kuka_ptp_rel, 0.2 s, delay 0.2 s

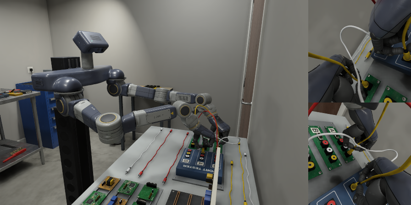R joints 19 83 -77 57 72 -59 9, 673 -57 62, 2 2 -100, 87 50 3, 0, tips 17 36 103, 20 55 105, 7 43 66, -9 40 58, -21 39 53. L joints 4 83 -70 29 75 -56 -9, 735 46 50, 2 -1 -100, -86 50 -3, 0, tips 17 -36 104, 20 -55 106, 7 -43 66, -10 -40 58, -21 -40 53. Torso joints 496. Base. Camera 742 -922 508, -33 91 -26, 94 34 0

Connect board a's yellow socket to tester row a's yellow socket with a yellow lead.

R: PTP_REL {A1 0.02, A2 0.85, A3 0.57, A4 0.23, A5 0.29, A6 -0.97, A7 0.09}
R: GRIP(0.4)
R: SET_ring({ring_x -0.1, ring_y 1.1, ring_z -0.9})
R: SET_little({little_x -0.5, little_y 1.4, little_z -1.2})
L: PTP_REL {A1 0.47, A2 0.79, A3 0.19, A4 0.95, A5 -0.18, A6 -1.03, A7 0.62}
L: GRIP(0.1)
L: SET_middle({middle_x 0.0, middle_y -1.0, middle_z -1.5})
L: SET_ring({ring_x -0.9, ring_y -0.7, ring_z -0.7})
